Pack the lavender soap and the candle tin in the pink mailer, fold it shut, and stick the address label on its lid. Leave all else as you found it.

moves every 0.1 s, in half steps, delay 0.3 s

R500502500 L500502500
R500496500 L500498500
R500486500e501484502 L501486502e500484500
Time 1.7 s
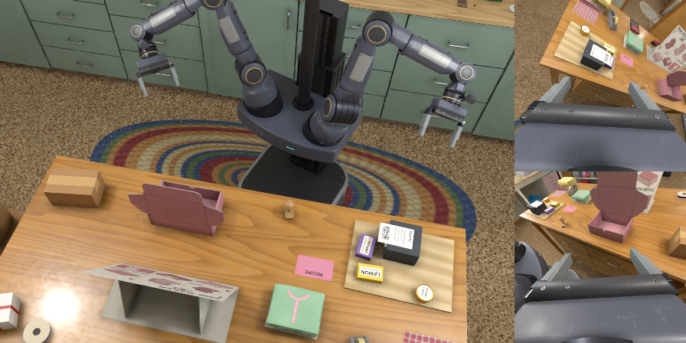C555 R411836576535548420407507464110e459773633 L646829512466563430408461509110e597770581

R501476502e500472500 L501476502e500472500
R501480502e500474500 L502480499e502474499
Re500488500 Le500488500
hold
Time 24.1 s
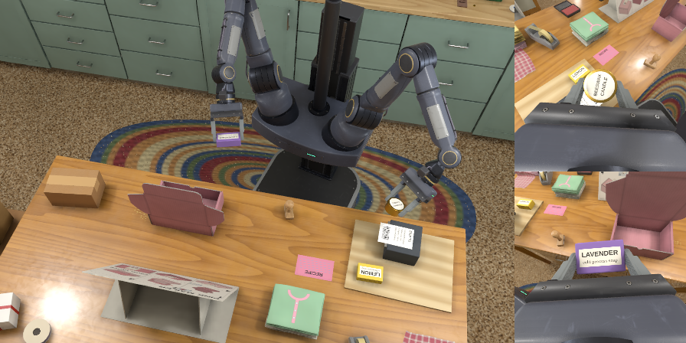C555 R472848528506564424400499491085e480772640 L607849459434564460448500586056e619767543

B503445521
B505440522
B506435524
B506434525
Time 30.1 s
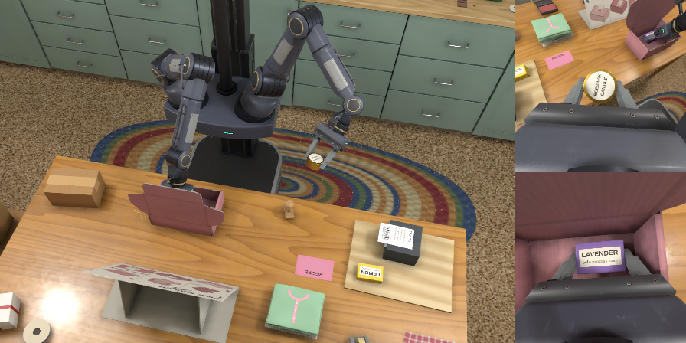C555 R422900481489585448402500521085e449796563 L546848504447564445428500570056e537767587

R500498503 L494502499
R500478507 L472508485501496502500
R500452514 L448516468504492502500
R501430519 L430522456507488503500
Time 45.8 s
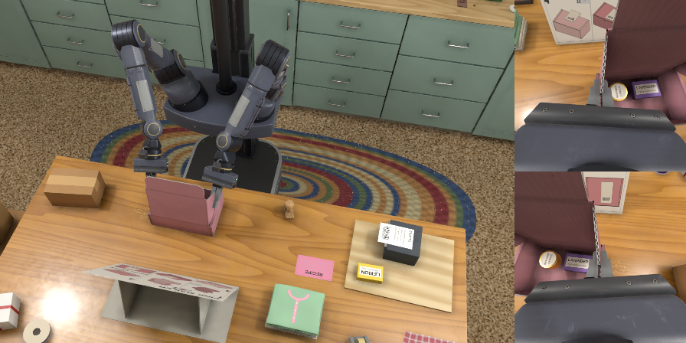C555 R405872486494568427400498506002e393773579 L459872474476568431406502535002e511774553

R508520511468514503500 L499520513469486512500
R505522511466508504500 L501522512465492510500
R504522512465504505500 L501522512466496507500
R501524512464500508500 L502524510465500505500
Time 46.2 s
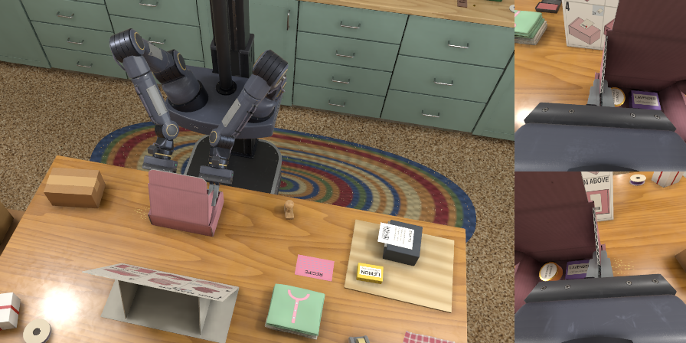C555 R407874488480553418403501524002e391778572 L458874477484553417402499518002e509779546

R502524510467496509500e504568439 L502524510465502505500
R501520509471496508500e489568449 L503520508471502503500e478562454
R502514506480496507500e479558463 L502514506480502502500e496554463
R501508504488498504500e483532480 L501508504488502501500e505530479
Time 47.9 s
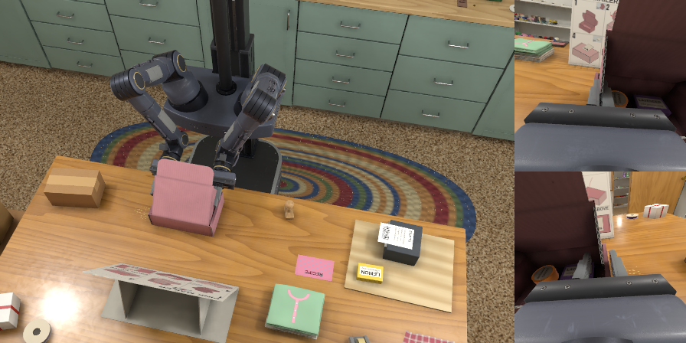C555 R408881491477516404403502523042e390801550 L458881480481516403402497518002e500801527

R512490565e476504504
R515478585502500503500e497488510
R523464584506500508500
R529442565513502518500
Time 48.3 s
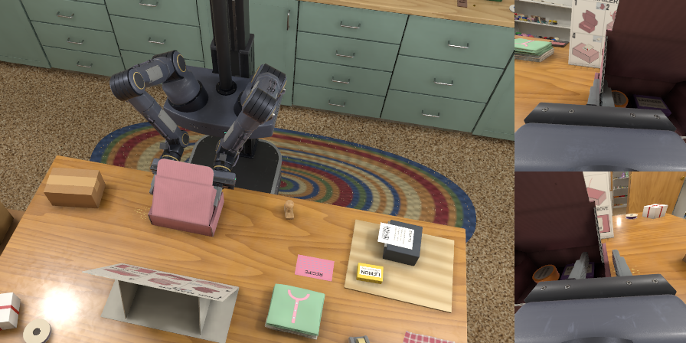C555 R408881492477516404403502524044e389801551 L458881480481516403402497518002e500801527

R530424540518504526500
R533414526522504531500
R532416524523504530500
R533422519523502530500
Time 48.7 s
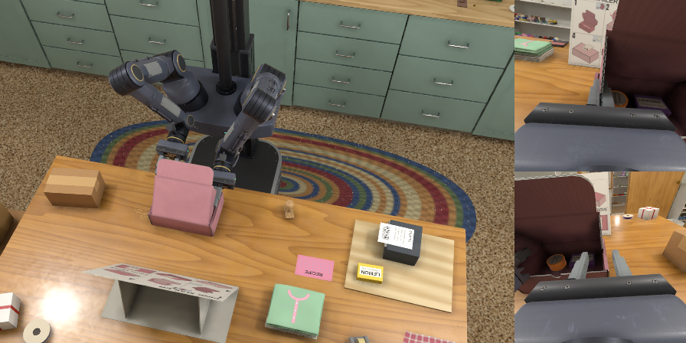C555 R413873510476519405403495524044e390794555 L458881480481516403402497519002e500801527

R532430511525496529500
R532440504526492526500
R533448499524488524500
R530460491524484524500
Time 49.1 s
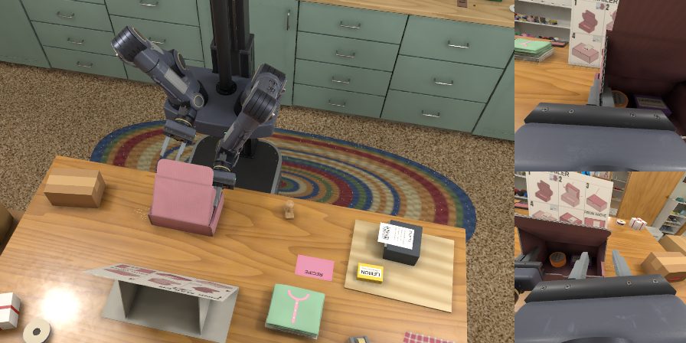C555 R420855515468529410408470523044e394775575 L458881480481516403402497519002e500801527

R527466486525482522500
R529472482527480520500
R529478479525478519500
R527484476524476517500
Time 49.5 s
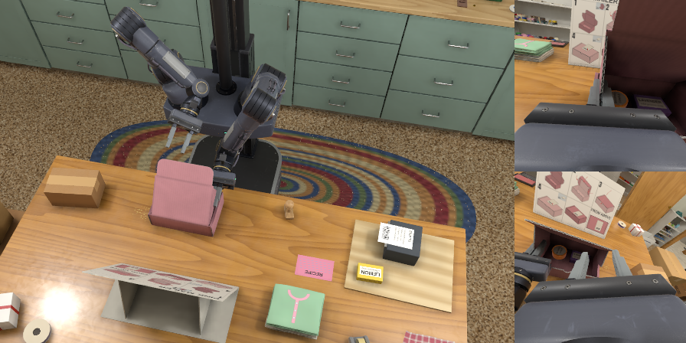C555 R427843514469540414414450508044e392769588 L458881480481516403402497519002e500801527

R524488476524476517500
R522492475524474517500
R522494475525474514500
R519496475526476513500
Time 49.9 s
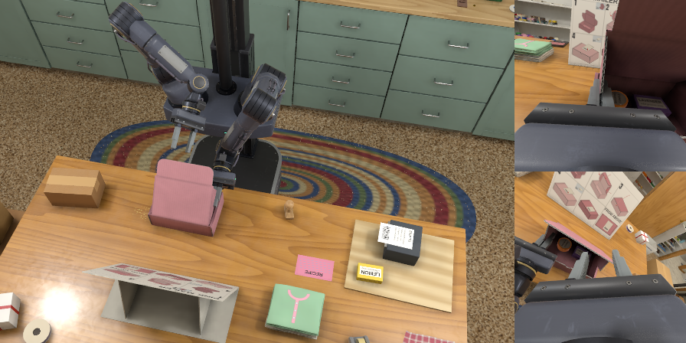C555 R433838509476552418422440484044e390768592 L458881480481516403402497519002e500801527

R517498476526476513500
R513502474526474513500
R509504474526476513500
R506508474528476512500
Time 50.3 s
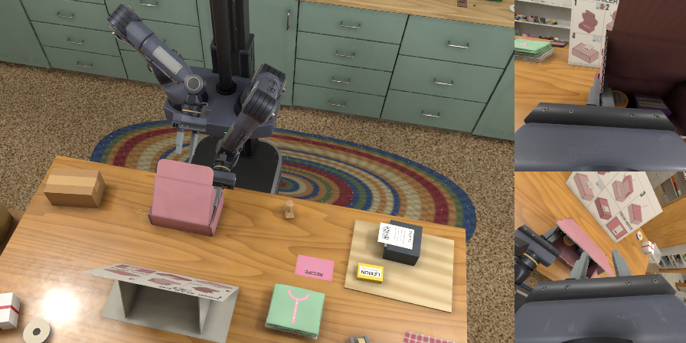C555 R437836504484565426434437460044e389769590 L458881480481516403402497519002e500801527

R502510474529476509500
R496514473529476509500
R493518476529478509500
R488522476530480508500
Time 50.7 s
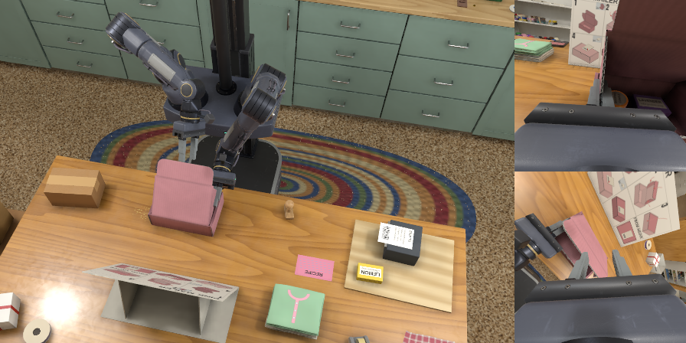C555 R440837498490578438448443437044e388772583 L458881480481516403402497519002e500801527

R487524475532478507500
R484524474532478507500
R485526479529480507500
R492532499521486505500
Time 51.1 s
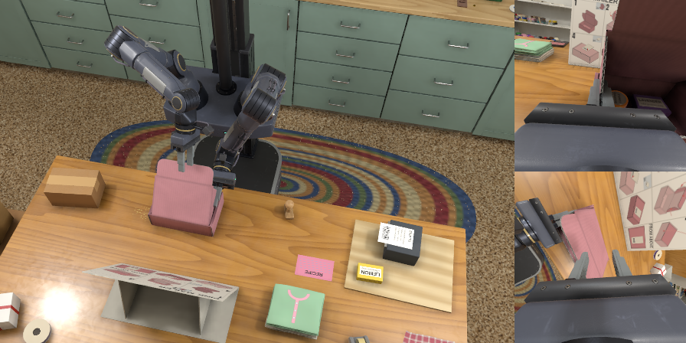C555 R438840492494589455463456418044e387778573 L458881480481516403402497519002e500801527

R499538520512490504500
R504538534
R507538534
R506542525500500500500
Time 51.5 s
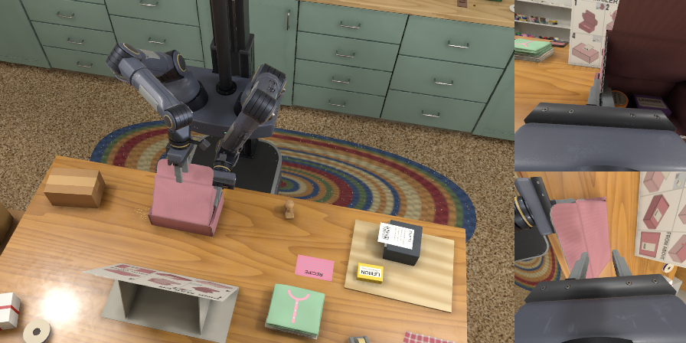C555 R435845487495596473476472407044e388786563 L458881480481516403402497519002e500801527

R504550519
R500556507
R498554497
R496552488
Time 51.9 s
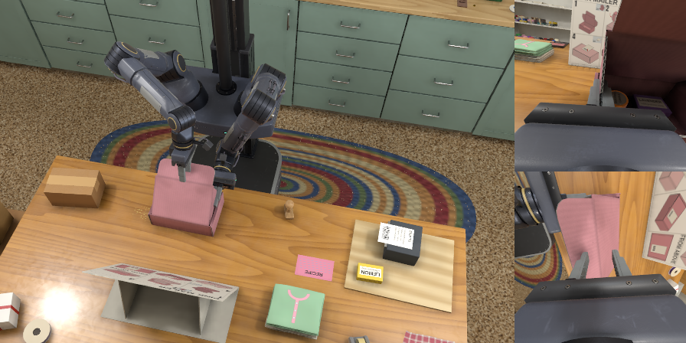C555 R437853494495597475479475405044e387786565 L458881481481514403402497519002e499802526

R494544485503500500500
R498516497506500498500
R502488513510500498500 L500500503502500499500
R501474516517500496500
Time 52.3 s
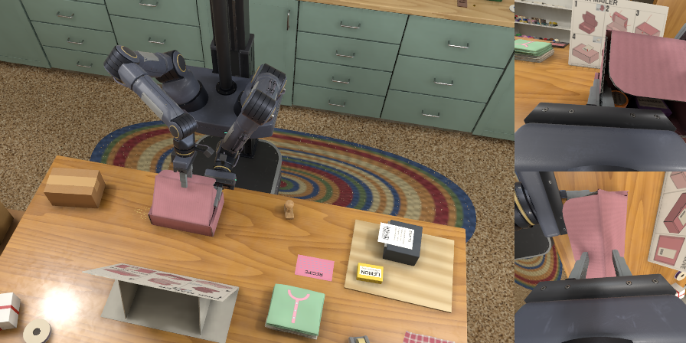C555 R437863493495597476479475405044e386788562 L458881480481514403402497519002e499802526

R502474510521500495500
R501482504521500495500
R502488503517500496500
R501496504509500499500
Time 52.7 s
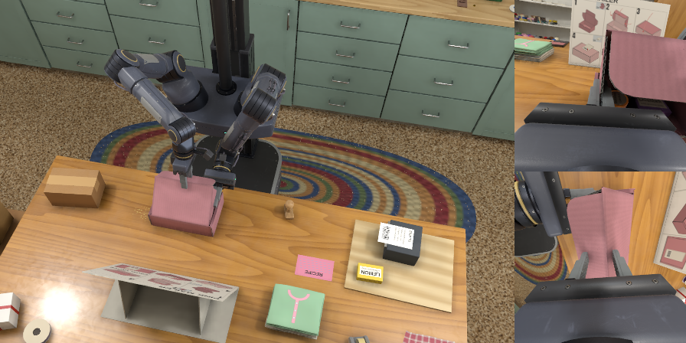C555 R437862494497599485479484403044e386790560 L458881480482516403402498518002e500801527

hold
hold
hold
R500500500 L500502503500500500528
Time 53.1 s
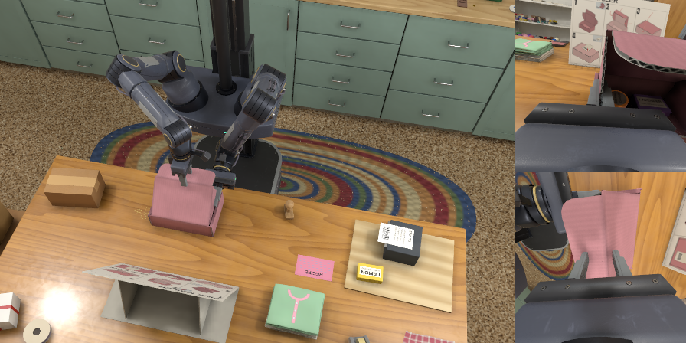C555 R437859495500600497479497402044e388793557 L458881480482516403402498518002e500801527

hold
hold
hold
L500500500
L500500500
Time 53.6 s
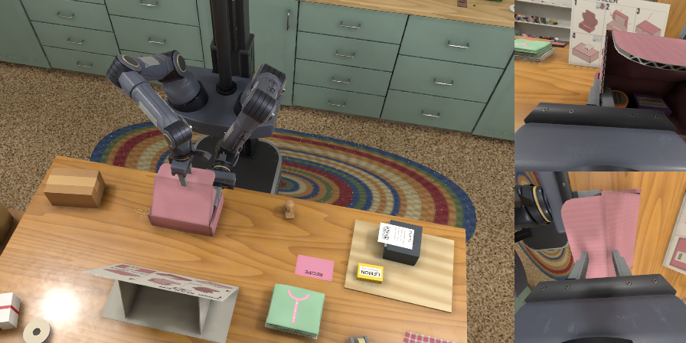C555 R437859495499600497479497402044e388793557 L458881480482516403402498518002e500801527

hold
hold
L504498519e513502498
L512494548e523506494
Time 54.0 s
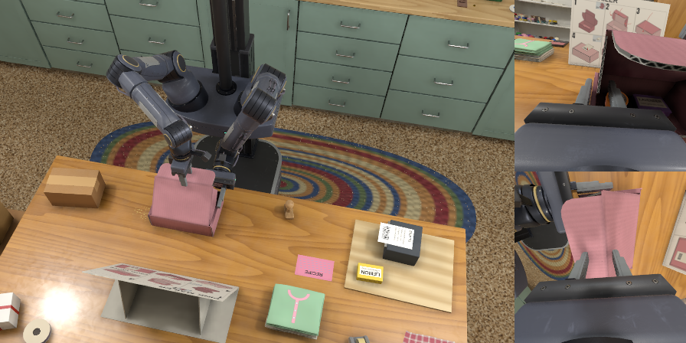C555 R437859495499600497479497402044e388793557 L458881480481516403402498518030e500801527

L523490572e520502498
L535488578e511496502
L552490554502502499500
L569496508509502499500e577470519
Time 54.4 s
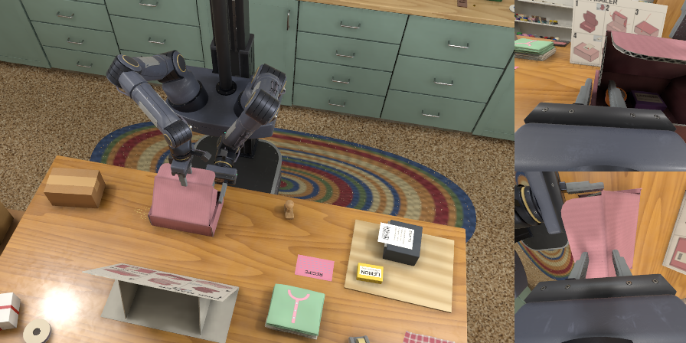C555 R437859495499600497479497402044e388793557 L460880487481516403402498518030e502802526

L564500477518504497500e605452539
L538500471525510494500
L519498475531512493500
R500502503 L511498478535512490500
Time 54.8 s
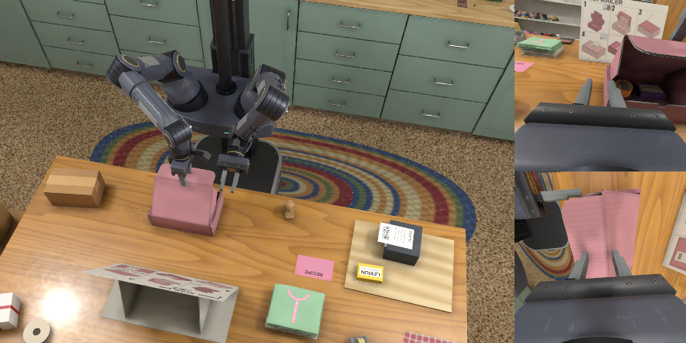C555 R437859495499600497479497402044e388793557 L472878494481521404402498519030e510799528

L507498475535512490500
L504498471534514493500
L499500467535516495500
L495500462533518494500
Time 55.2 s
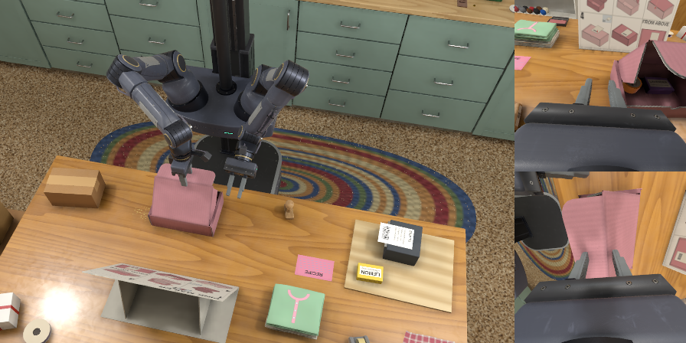C555 R437859495499600497479497402044e388793557 L476878487475543413404498527030e525785542

L486498456531520495500
L479498449532522497500
L474496445530524498500
L469498441529526499500
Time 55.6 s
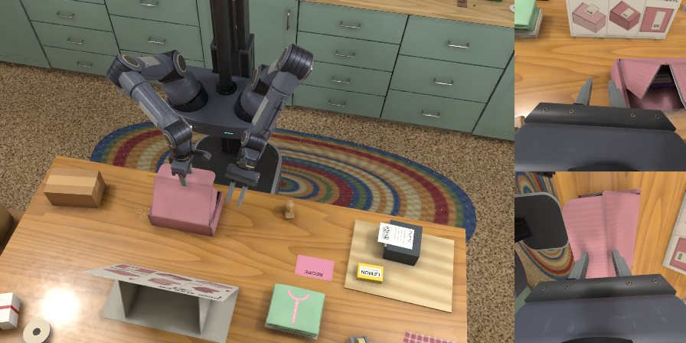C555 R437859495499600497479497402044e388793557 L476877479468563430408495538030e529778552

L463500443527526500500
L460502447527524500500e465538446
L459502455529524499500
L456504462529522499500
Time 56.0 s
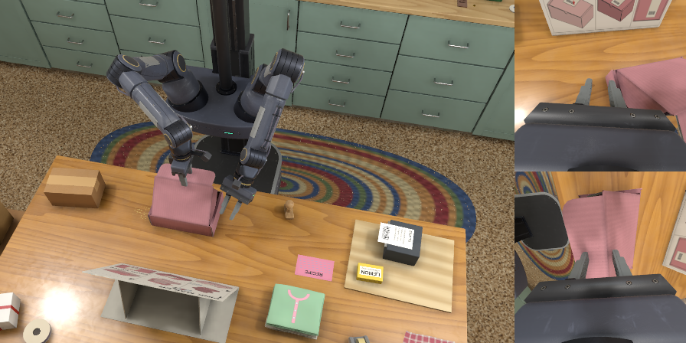C555 R437859495499600497479497402044e388793557 L470876466458577452415486552030e522779548

L449506472530522501500
L445510480530522501500
L443512489530522501500
L444512493530520501500
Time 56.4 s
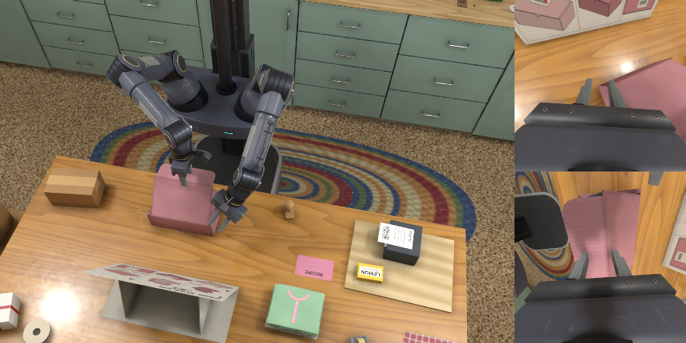C555 R437859495499600497479497402044e388793557 L461877457452585477425475561030e514788537

L450518501523516501500
L458528510514512500500
L473526514507506500500
hold
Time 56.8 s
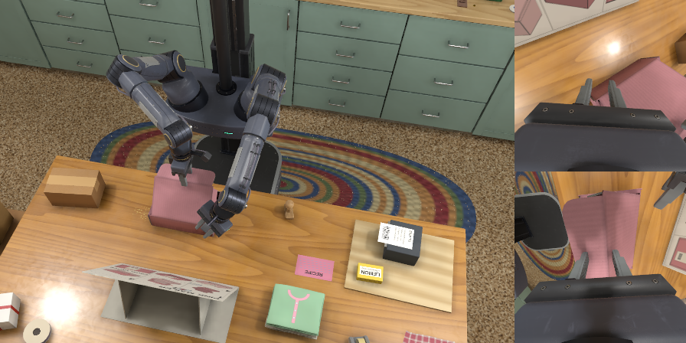C555 R437859495499600497479497402044e388793557 L449880454451587504435460565030e503804525

hold
hold
hold
L489522512
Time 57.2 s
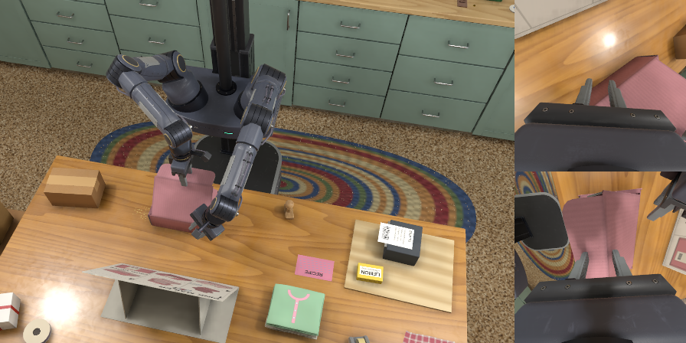C555 R437859495499600497479497402044e388793557 L444884456451587511437457565030e498812521

R500504503497500500500 L480542524
R498510501490500502500 L480544527
R498520501479500505500 L485532520
R498532501470500506500 L492518513
R497538500466500507500
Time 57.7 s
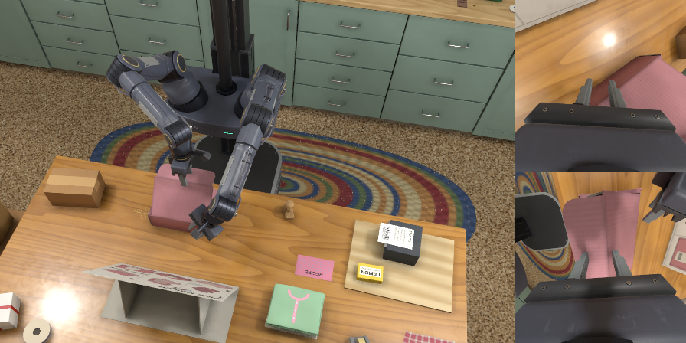C555 R437859495500600496479496402044e388793558 L442888458451587511437457565030e497812521

R498540497469500507500 L500502503
R497542495473500507500
R498540497475500506500
R497536500475500506500
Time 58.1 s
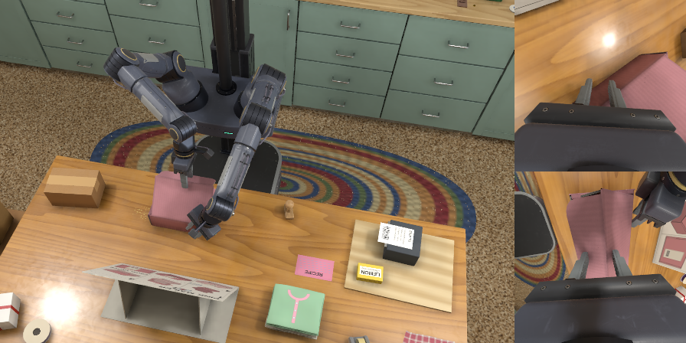C555 R437864495495597477479476405044e386788562 L440892461451587510437457565030e497812522

R500534503472500505500
R499532506472500505500
R500530507473500507500
R501528509475500506500
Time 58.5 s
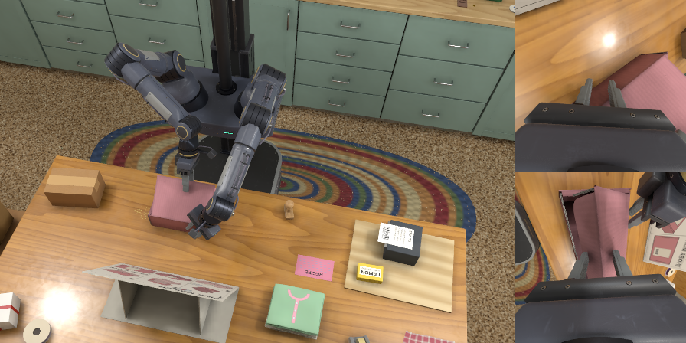C555 R437872494491591459481458411045e388786564 L440892461451587510437457565030e497812522

R501522509487500502500
R501512509504500499500
R500508507520502498500
R500504507530502494500
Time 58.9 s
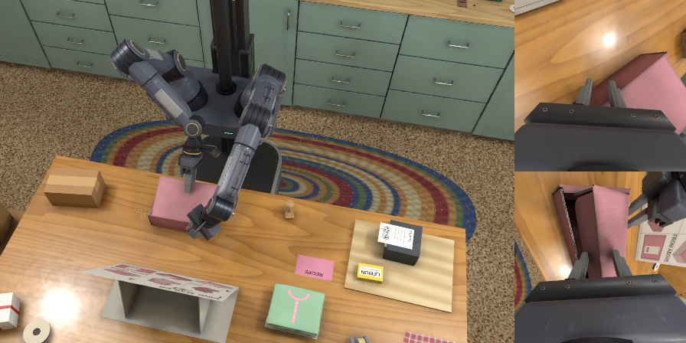C555 R437878496488580442483440422045e393783565 L440892460451587510437457565030e497812522

R500502507534500493500
R500504507537500494500
R500506507539500492500
R500508507538500491500
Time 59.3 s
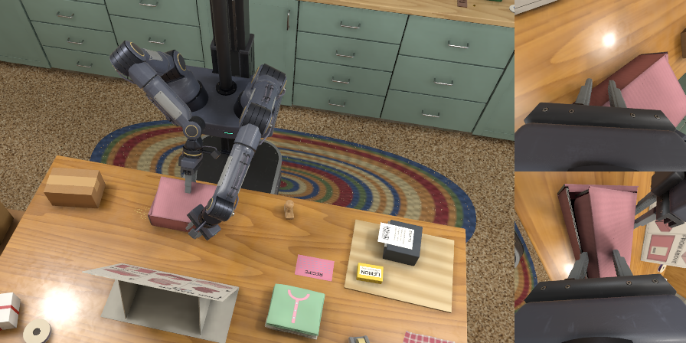C555 R437879497489586450482449416045e391785564 L440892461451587510437457565030e497812522

R501508509538500491500
R501510509539500492500
R501514509539500492500
R503520508536498492500
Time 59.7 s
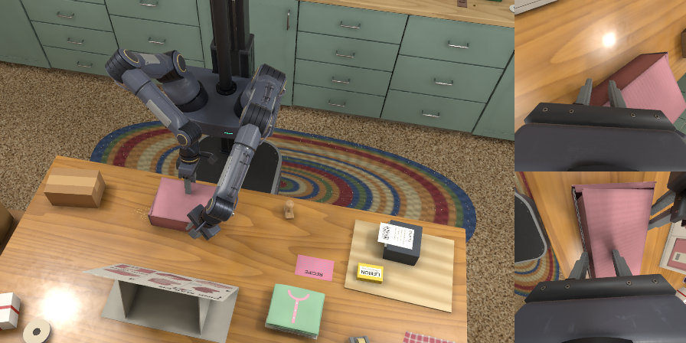C555 R437880498495597474480474406044e387790560 L440892461451587510437457565030e497812522

R503528508530498494500
R502532506524500496500
R501522504
R501510504506500498500
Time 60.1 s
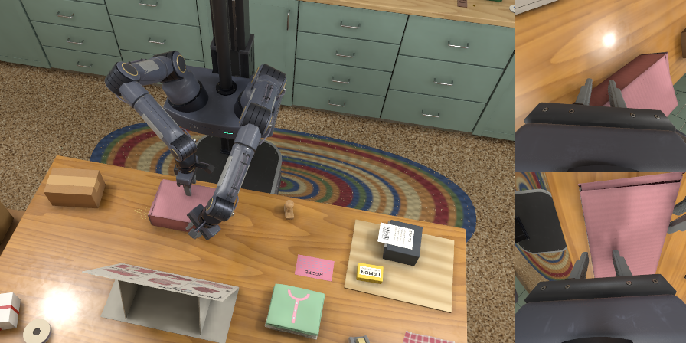C555 R437882500500600501479501402044e386799553 L440892461451587510437457565030e497812522

hold
hold
R501478502 L507470493500500500506
R499448498500500497500 L519440482
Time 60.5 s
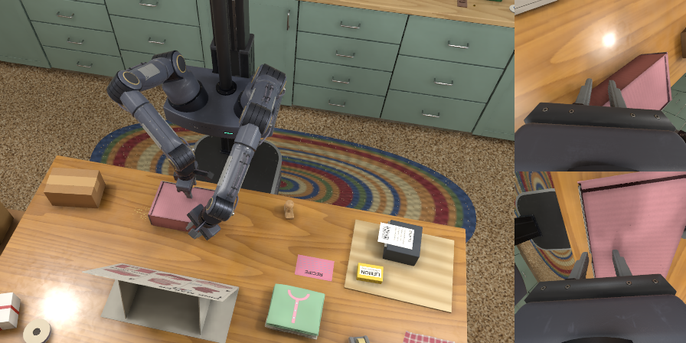C555 R438885500502599511479511403044e387804550 L440892461451587510437457565030e497812522

R487434492493504493500 L547432484493498493500
R475444486486508488500 L575448492485498486500
R467468481479512481500 L597468503479498481500
R466492480477514477500 L612492510477498477500
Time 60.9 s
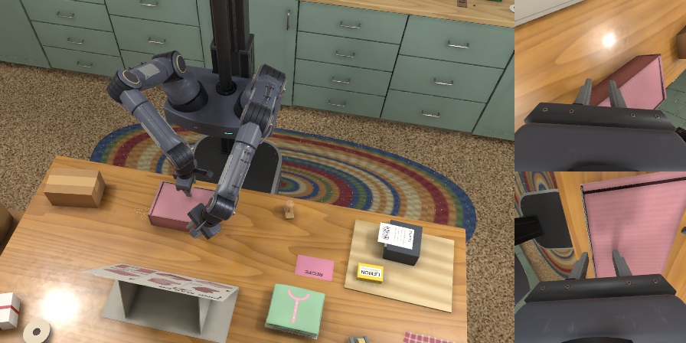C555 R438880499503599511479511403044e387802551 L442886458451587510437457565036e497810522

R471502479478514476500 L614504513476498476500
R476500480479514473500 L618504512473498475500
R482498481480512472500 L614504513473498475500
R485494481481512469500 L614502513476498476500e531458541
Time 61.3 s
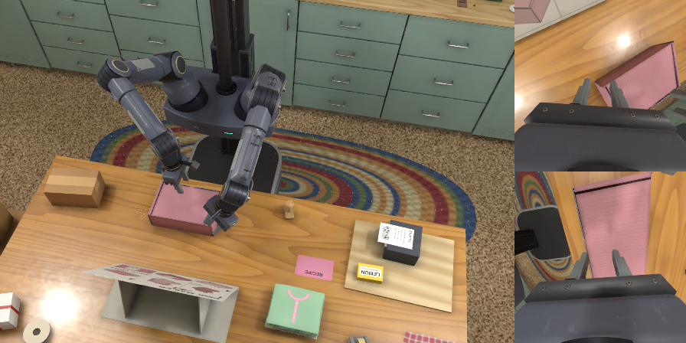C555 R431872496515599497472501404044e377797558 L461879458462593497432474569036e505796530

R483490480483512468500 L616504512476498476500e530466540
R480486482484512470500 L617504511476498476500e526470538
R468478486485512472500 L613504511477498474500e520474532
R454468491487512470500e432534543 L613504511478498476500e517478527
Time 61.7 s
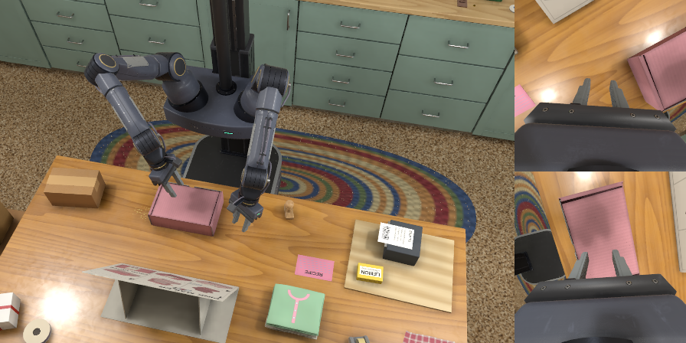C555 R427872491534592480463494407044e365798566 L485879460479595478429501570036e512785540

R436460499489512471500e424550551 L616506512477498477500e514484524
R423454505493510476500e430552554 L617506513476498476500e512488521
R430458508497506482500e445548543 L614504513477498474500e509490516
R446466506498504487500e463538531 L615504515477498474500
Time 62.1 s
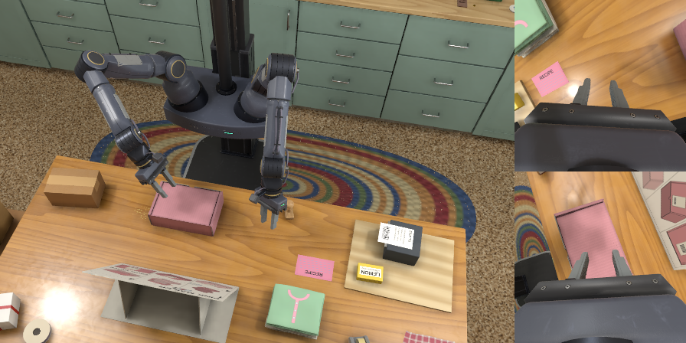C555 R420867487550580467453493412044e353803574 L510880461496592461430525567036e517779547

R473484504e483520514 L614502516477498477500
R491494501 L616500519474500477500
L616498519474500477500
L613496521474500477500
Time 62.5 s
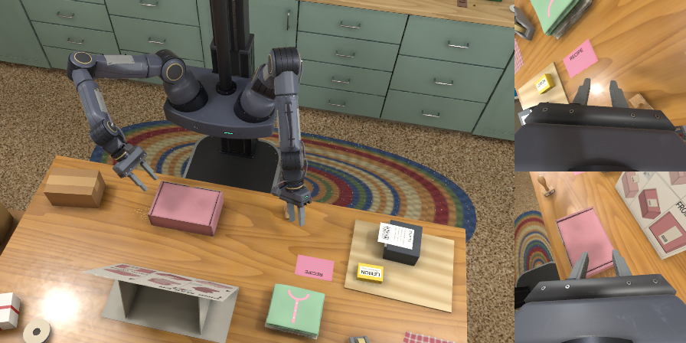C555 R406858489559570461447497415044e341813584 L535881464512583446436548560036e520777550

L612494524471502476500
L612490527470502477500e532520483
L611488530470502477500
L607488530470502477500
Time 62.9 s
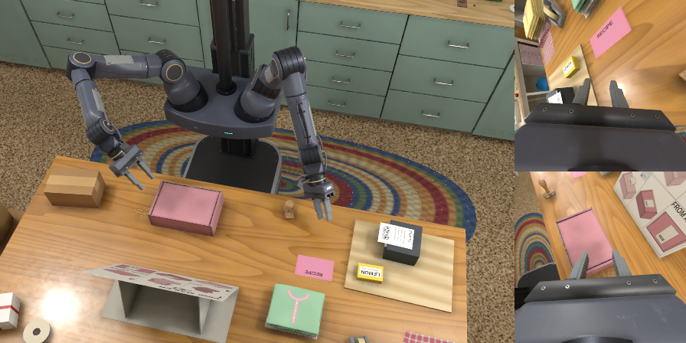C555 R405857489560570461447497415044e340814584 L559880467525568431446568549036e524778550

R500502503 L606488529470502477500
L603490518470502477500e549552468
L577500492480502485500e535552466
L545510471491502494500e518540470
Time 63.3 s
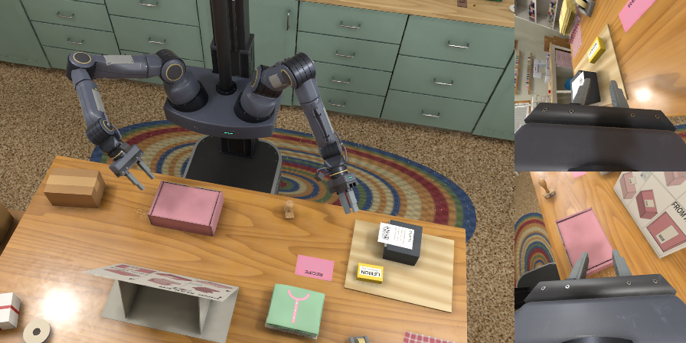C555 R405857489560570461447497415044e340813584 L582878473533547418459585533036e532783546

L520508476496500498500
hold
hold
hold
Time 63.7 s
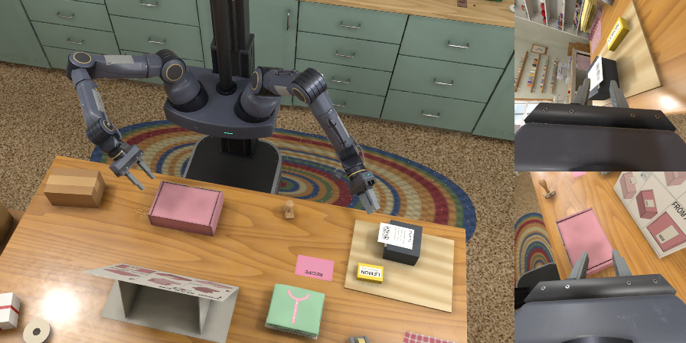C555 R405857489559570461447497415044e340813584 L599877472536531412469593520036e540794540

L507506483
L515510462500498500500
L517514459
L516512464
